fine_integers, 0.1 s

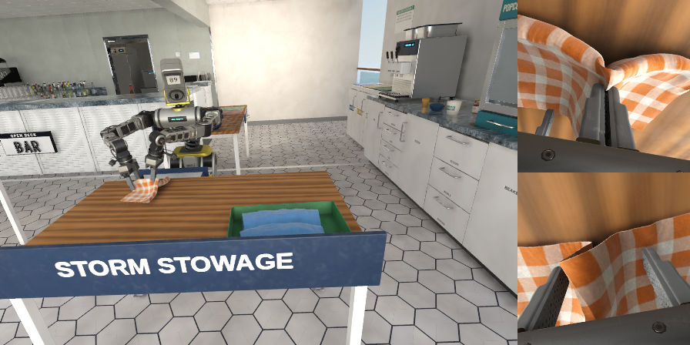R 560 -121 833, 0 16 -99, -100 -2 0, 73. L 583 -15 873, 0 -29 -96, 100 -2 0, 2. Base. Camera 1818 557 1377, -93 -4 -38, -2 100 -6
55996,-12122,83298,-21630,21123,1772,7332,58254,-1524,87285,20833,20386,-3110,178,0,0,0

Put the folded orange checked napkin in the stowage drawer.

56226,-10796,83998,-21434,21317,1744,6479,58260,-1519,87271,20831,20384,-3111,0,4,-1,0
